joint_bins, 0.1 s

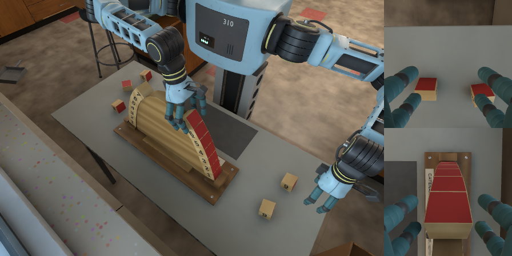R joints 104 14 -92 99 -75 72 -96, 392 95 1024, 0 31 -95, 100 1 0, 68, tips 18 -42 131, 19 42 131, -19 42 131, -19 -42 131. L joints 107 113 -112 117 -99 87 4, 301 499 890, 0 0 -100, 100 -2 0, 67, tips 18 42 131, 19 -42 131, -19 -42 131, -19 41 131. Torso joints 677. Base. Camera 715 360 1520, -48 -38 -79, -61 79 -1

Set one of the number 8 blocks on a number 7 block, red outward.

131 131 131 129 131 132 128 156 128 128 128 128 128 128 128 128 128 128 128 128 128 128 128 128 128 128 128 154 128 128 128 128 128 128 128 128 128 128 128 128 128 128 128 128
